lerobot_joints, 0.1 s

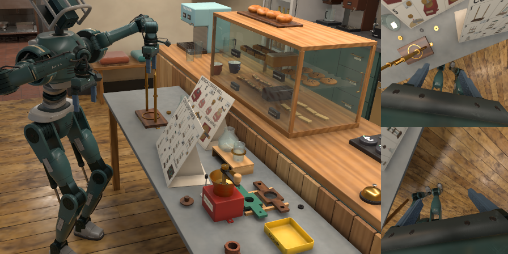R joints 104 71 -83 120 104 -105 52, 362 -302 351, -1 0 -100, -1 -100 0, 110. L joints 117 47 -98 107 -70 96 -114, 421 195 377, 0 -1 -100, 11 -99 1, 72. Torso joints 435. Base. Camera 1321 -1629 982, -32 85 -42, 93 36 3
{"right_j1.pos": 103.5, "right_j2.pos": 70.7, "right_j3.pos": -83.5, "right_j4.pos": 119.8, "right_j5.pos": 104.2, "right_j6.pos": -104.8, "right_j7.pos": 51.9, "right_grip.pos": 100, "left_j1.pos": 116.5, "left_j2.pos": 47.2, "left_j3.pos": -98.1, "left_j4.pos": 106.8, "left_j5.pos": -69.5, "left_j6.pos": 95.5, "left_j7.pos": -114.5, "left_grip.pos": 65, "t1.pos": 434.8, "forward.pos": 0.0, "left.pos": 0.0, "turn_left.pos": 0.0}

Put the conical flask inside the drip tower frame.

{"right_j1.pos": 103.5, "right_j2.pos": 70.7, "right_j3.pos": -83.5, "right_j4.pos": 119.8, "right_j5.pos": 104.1, "right_j6.pos": -104.8, "right_j7.pos": 51.9, "right_grip.pos": 100, "left_j1.pos": 114.3, "left_j2.pos": 54.2, "left_j3.pos": -99.9, "left_j4.pos": 107.6, "left_j5.pos": -73.9, "left_j6.pos": 95.3, "left_j7.pos": -118.6, "left_grip.pos": 65, "t1.pos": 435.0, "forward.pos": 0.0, "left.pos": 0.1, "turn_left.pos": 0.0}
